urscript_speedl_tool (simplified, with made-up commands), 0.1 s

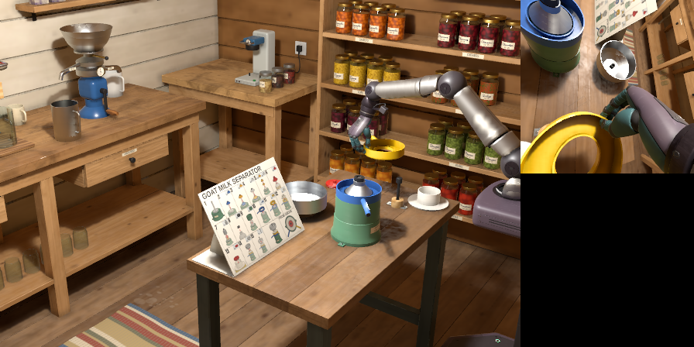R 418 944 2470, 32 94 11, -88 34 -32, 0, tips 15 38 124, 20 53 126, 5 52 125, -13 47 121, -28 49 109. Base. Camera 1178, 0 39 92, 100 0 0

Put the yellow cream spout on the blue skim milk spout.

speedl(in_tool([0.070, 0.048, -0.124, 0.02, 0.26, 0.92]), a=5)
rq_move(255)
set_thumb([0.000, 0.000, 0.000])
set_index([0.000, 0.000, 0.000])
set_middle([0.000, 0.000, 0.000])
set_ring([0.000, 0.000, 0.000])
set_little([0.000, 0.000, 0.000])
set_base([0.000, 0.000, 0.00])
